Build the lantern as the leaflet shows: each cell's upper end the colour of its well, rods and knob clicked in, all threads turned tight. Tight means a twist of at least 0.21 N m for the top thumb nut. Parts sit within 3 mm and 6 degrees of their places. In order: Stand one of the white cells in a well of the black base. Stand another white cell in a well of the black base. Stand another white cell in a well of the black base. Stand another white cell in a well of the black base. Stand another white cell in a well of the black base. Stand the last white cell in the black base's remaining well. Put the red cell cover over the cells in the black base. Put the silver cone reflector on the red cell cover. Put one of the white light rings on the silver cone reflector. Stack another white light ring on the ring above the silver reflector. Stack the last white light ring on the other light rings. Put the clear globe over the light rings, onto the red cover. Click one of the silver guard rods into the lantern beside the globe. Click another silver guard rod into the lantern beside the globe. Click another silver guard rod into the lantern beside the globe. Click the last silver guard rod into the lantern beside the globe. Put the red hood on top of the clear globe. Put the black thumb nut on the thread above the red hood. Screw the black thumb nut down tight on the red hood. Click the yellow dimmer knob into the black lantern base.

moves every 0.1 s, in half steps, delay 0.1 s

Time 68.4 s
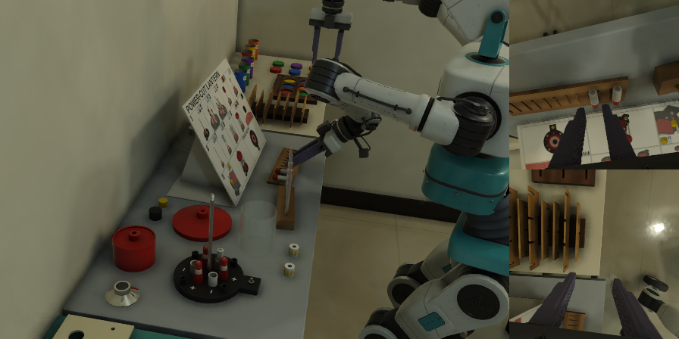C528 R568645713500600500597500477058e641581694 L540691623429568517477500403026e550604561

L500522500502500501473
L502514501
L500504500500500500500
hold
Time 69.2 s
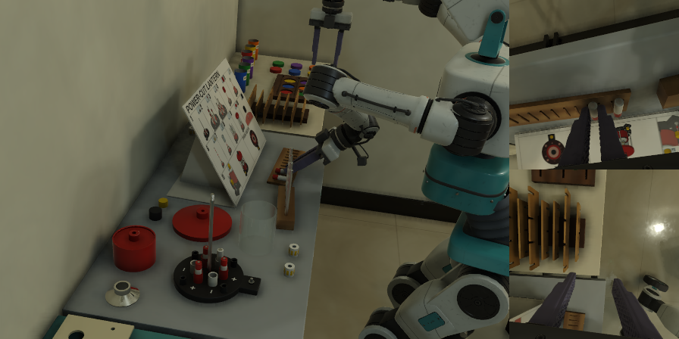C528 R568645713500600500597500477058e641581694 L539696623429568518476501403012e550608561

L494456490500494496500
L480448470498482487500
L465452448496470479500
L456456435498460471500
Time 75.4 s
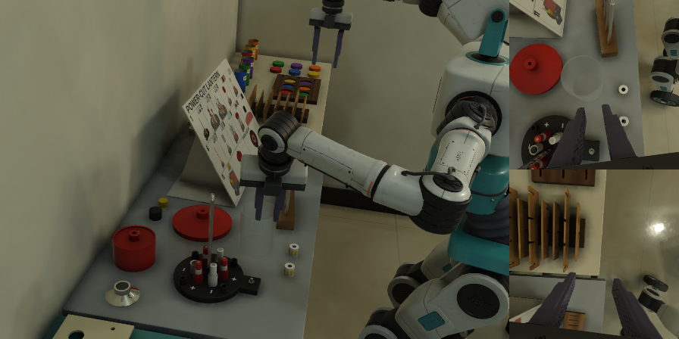C528 R568645713500600500597500477058e641581694 L523668520501594535600501495026e588617458

L502488608480544503500
L481494608484542505500
L469498606488538505500
L464502606490536506500
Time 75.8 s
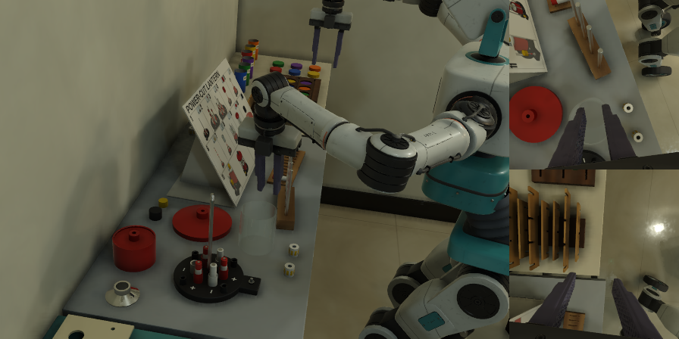C528 R568645713500600500597500477058e641581694 L522665544508598518593499462026e567607472

L461502607490536506500
L461502607489536508500
L469504606489538512500e450476614
L478508606486544517500e463474617
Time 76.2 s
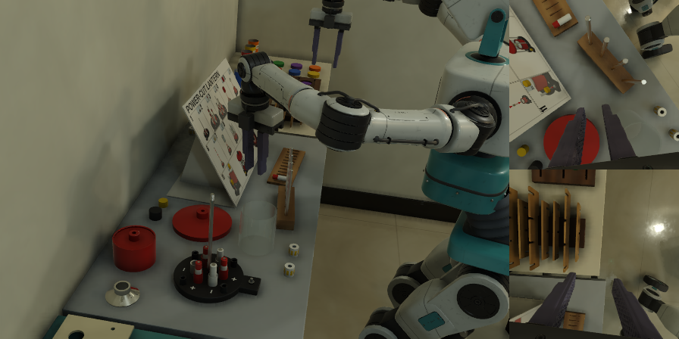C528 R568645713500600500597500477058e641581694 L514666567507600507579499438026e551601496

L490514600483546523500
L507520586481548526500
L521524573482548529500
L530526565484546532500
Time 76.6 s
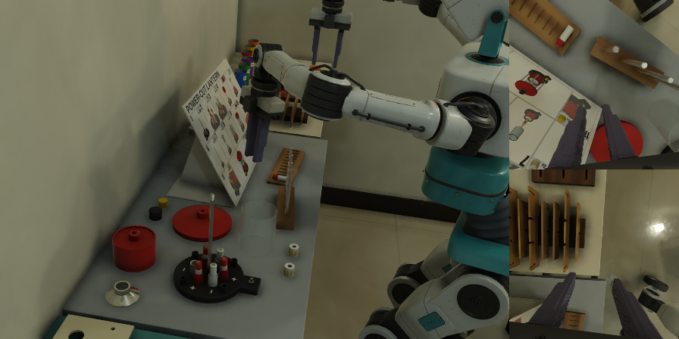C528 R568645713500600500597500477058e641581694 L514670588490599493552499415026e545597520

L538528555487544536500
L544530549489544537500
L547530547492544539500
L549530543495542538500
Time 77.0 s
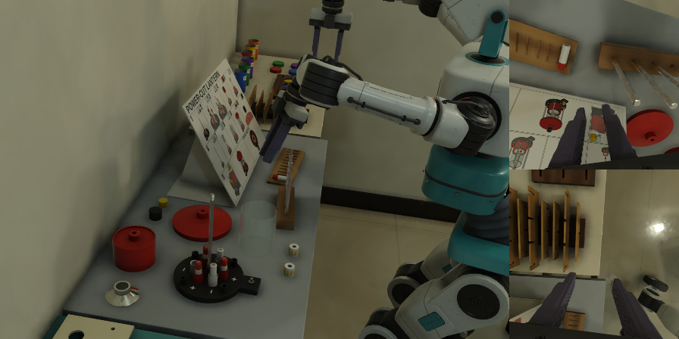C528 R568645713500600500597500477058e641581694 L523676600460591491520499402026e545596532

L549532543498542540500
L549532543501544539500
L544536540502538533500
L534544530504528525500
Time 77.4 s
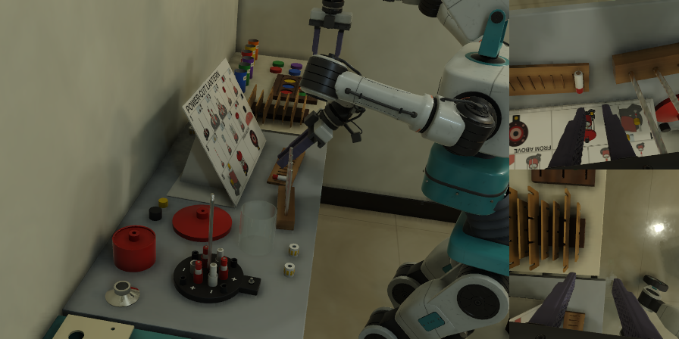C528 R568645713500600500597500477058e641581694 L534683610434575508487500401026e546597544

L522538519503516515500
L510522508502506505500
L499510502
hold
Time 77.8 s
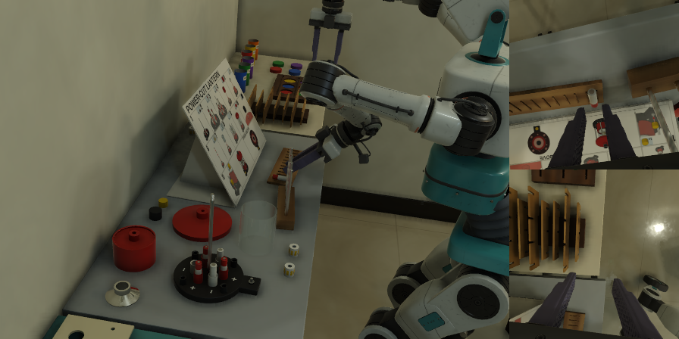C528 R568645713500600500597500477058e641581694 L538690613429568517477500403026e547603552

L498502499
hold
hold
L498512499500502500500
L497526501
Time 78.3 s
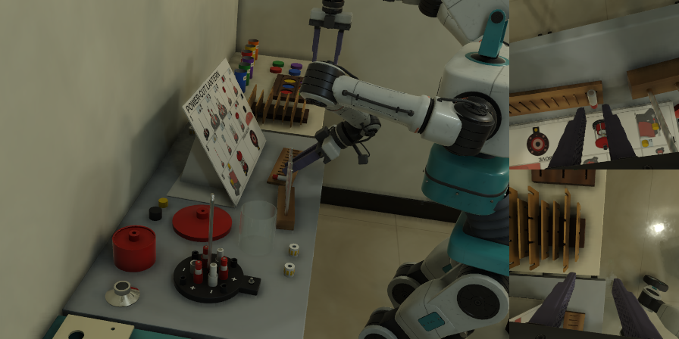C528 R568645713500600500597500477058e641581694 L538691613429568517477500403026e547603552

L499528502
L500522500
L500512500
L500504500
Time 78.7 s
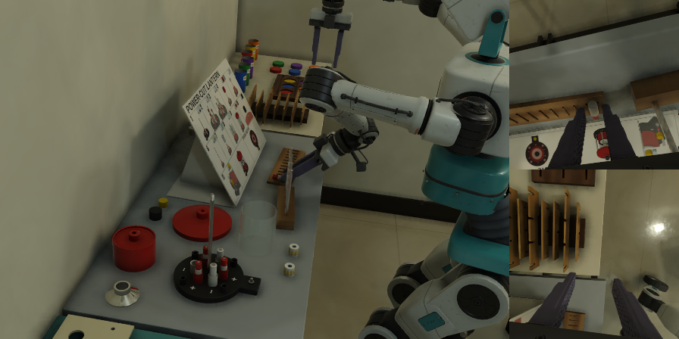C528 R568645713500600500597500477058e641581694 L537696613429568517476500403026e547607553

hold
L500500500500502500473
hold
hold
hold
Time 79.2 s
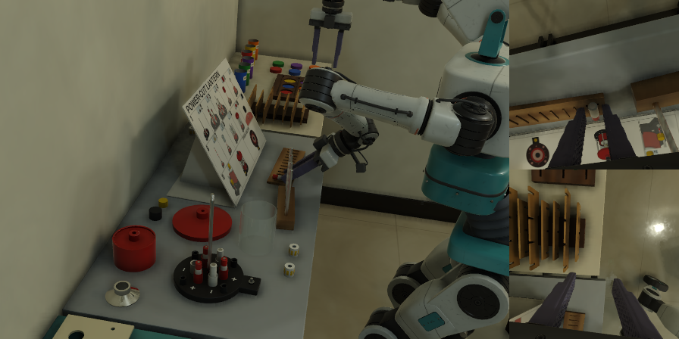C528 R568645713500600500597500477058e641581694 L537696613429568518476500403026e547607553

hold
hold
L500496500
L500478500
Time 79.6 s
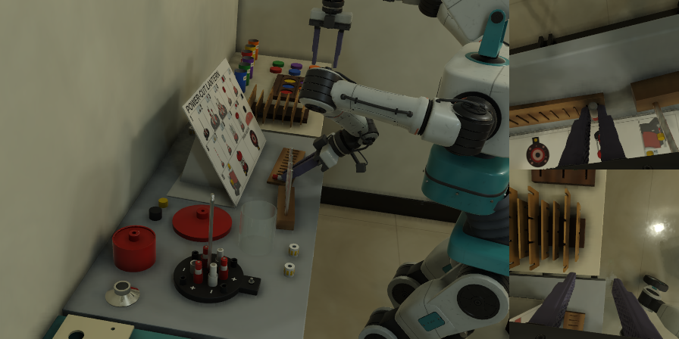C528 R568645713500600500597500477058e641581694 L537696613429568518476500403012e547607553

L499456497500498500500
L497434485500496500500
L496416475501494498500
L493410467499494497500e503432449
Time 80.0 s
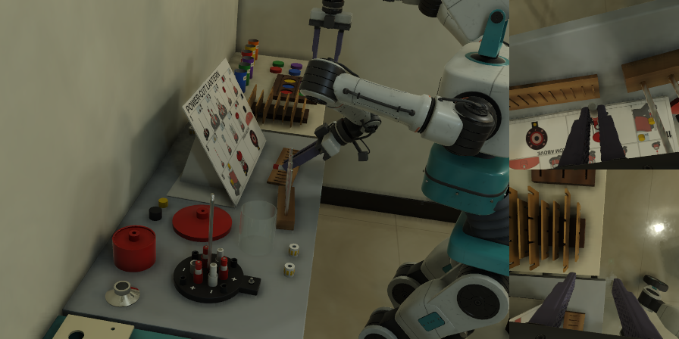C528 R568645713500600500597500477058e641581694 L537685611429568517477500403012e547601550

L493408464498494499500
L496408461
L498410458
L502414455
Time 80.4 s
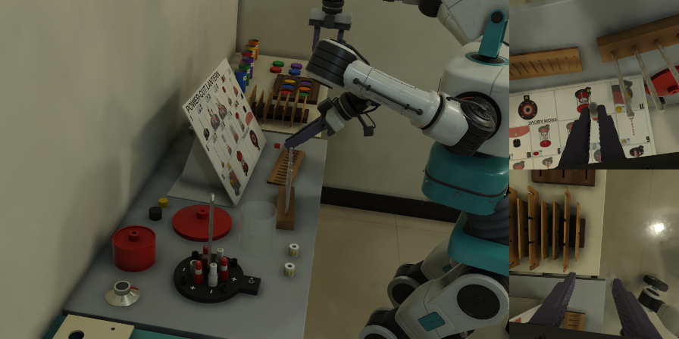C528 R568645713500600500597500477058e641581694 L536664603429569515480500402012e548587537

L506420456499504502500
L509434464499506502500
L507454474501506503500
L503476486
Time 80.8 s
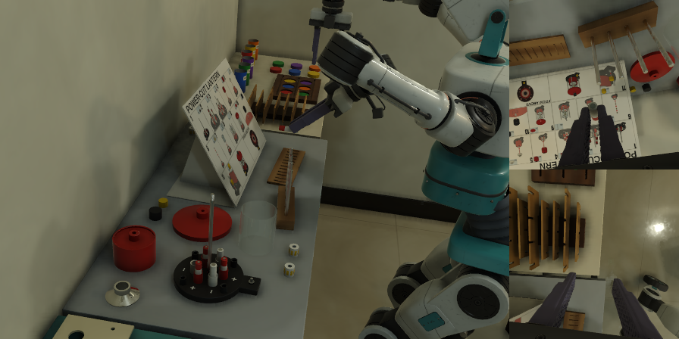C528 R568645713500600500597500477058e641581694 L537648594429569517477500403012e551578521

hold
L499500502
hold
hold
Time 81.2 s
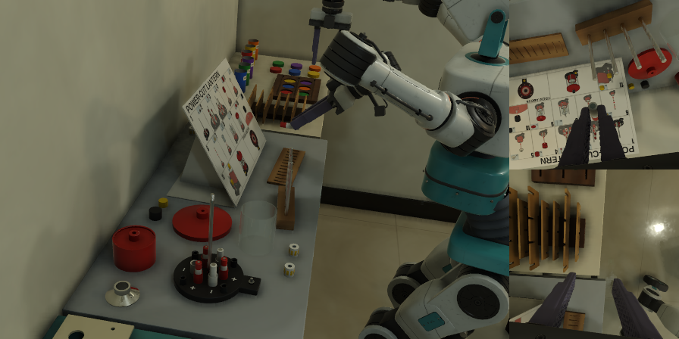C528 R568645713500600500597500477058e641581694 L538646593429568518476500403012e552577518

hold
B504500502
B515500507
B531500514
B544501521
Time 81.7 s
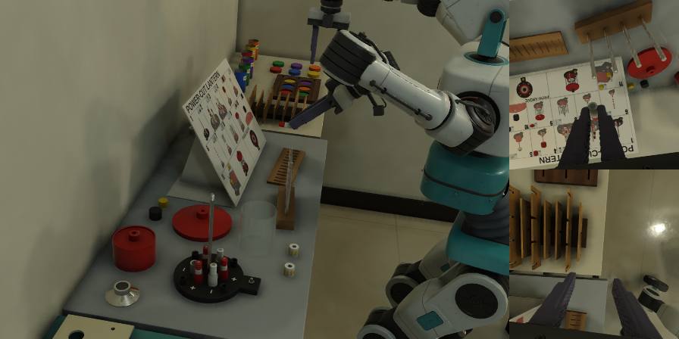C528 R565644713499600500597501478058e638581695 L536646593428568517477500403012e551577518

R495504502 L496504500 B552501525
B553501525
B547501522
B536501517
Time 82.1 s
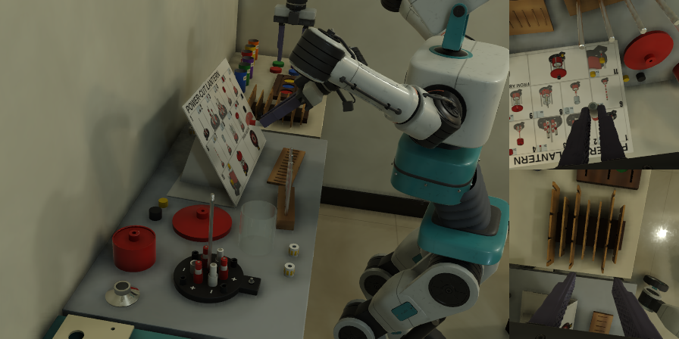C528 R536645716500600500599500485058e610581703 L515646594428568512484500401012e536577520

B522500510
hold
L503496502
hold
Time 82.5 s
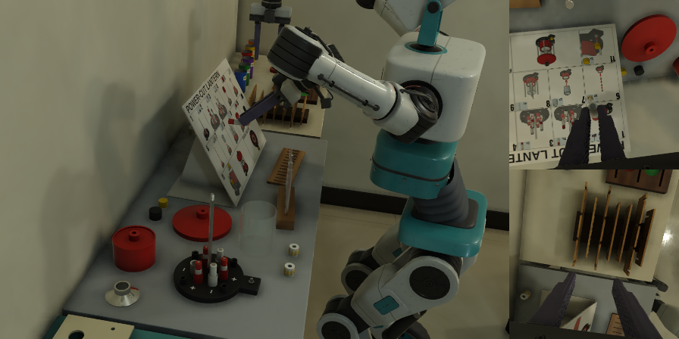C528 R521645717500600500599500488058e596581706 L504647594428568510487500401012e528577521

hold
hold
hold
hold
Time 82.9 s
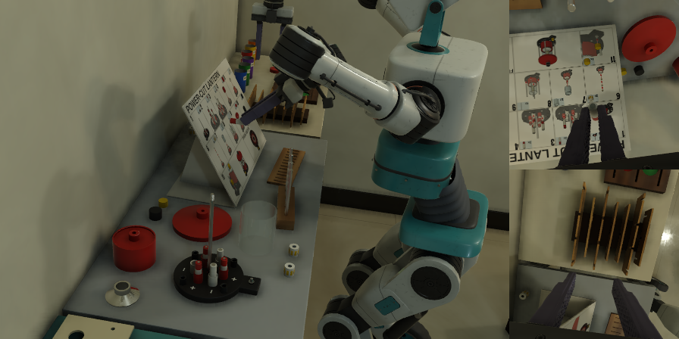C528 R522645717500600500599500488058e597581706 L505646594427568510487500401012e529577521

L497504485499476493500
L493510471499454486500
L493512467500446484500
L494512465502444485500
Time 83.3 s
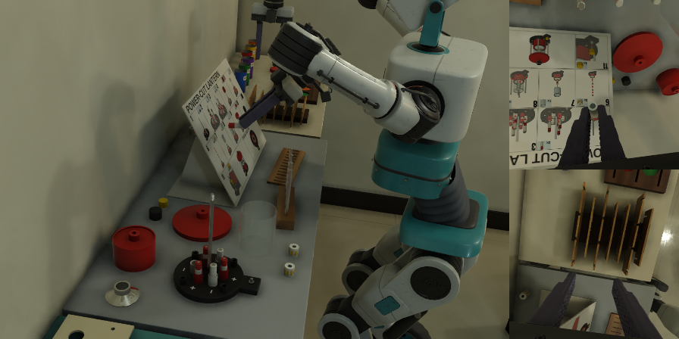C528 R522645717500600500599500488058e596581706 L504648590432573493510500400012e528577525

L493510464506444485500
L493510464506444485500
L494512465508444486500e497504505
L495512468510444487500e505488503
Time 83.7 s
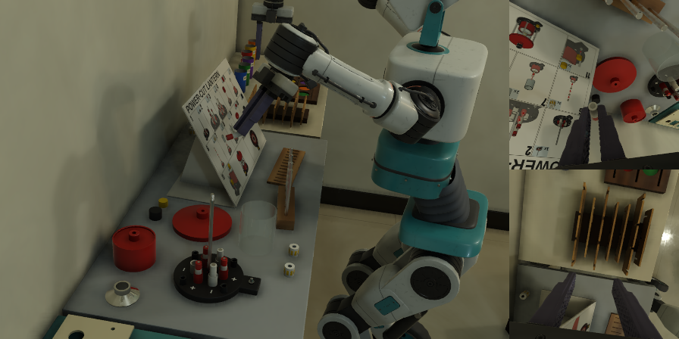C528 R522645717500600500599500488058e596581706 L503650582450581470551500414012e526579530

L493510467511444488500e506490497
L493510467512444491500
L493512467514444492500
L495512468514446492500
